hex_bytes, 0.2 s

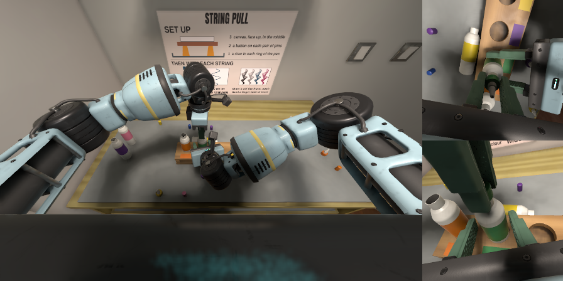R -37 456 358, -25 46 85, 96 2 27, 51. L -34 393 362, 0 100 1, -3 1 -100, 23. Base. Head 0 50. Camera 1408, 0 77 64, 100 0 0

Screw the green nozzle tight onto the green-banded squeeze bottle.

8008008008008008008968187EE7FE800800800D51800800800800800
